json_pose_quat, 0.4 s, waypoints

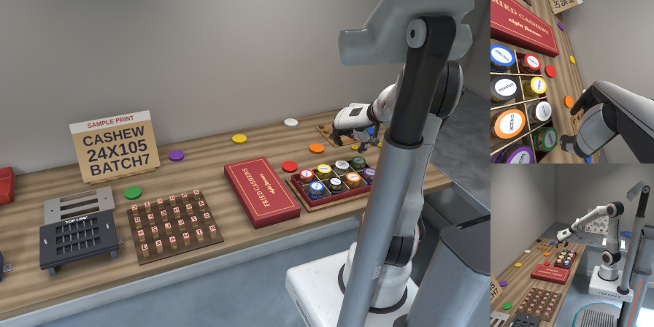R 529 -217 100, 22 -33 -92, 83 56 -1, 34, tips 21 29 177, 21 105 178, 9 63 97, -14 58 86, -31 57 78. Camera -435 537 914, 74 -29 -61, -35 -93 1
{"arm": {"position": [0.529, -0.217, 0.100], "rotation": [0.175, 0.458, 0.866, -0.096], "gripper": 0.034, "thumb": [0.021, 0.029, 0.177], "index": [0.021, 0.105, 0.178], "middle": [0.009, 0.063, 0.097], "ring": [-0.014, 0.058, 0.086], "little": [-0.031, 0.057, 0.078]}}

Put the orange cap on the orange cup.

{"arm": {"position": [0.638, -0.182, 0.082], "rotation": [0.029, 0.492, 0.870, -0.015], "middle": [0.009, 0.063, 0.104], "ring": [-0.014, 0.057, 0.092], "little": [-0.029, 0.055, 0.084]}}
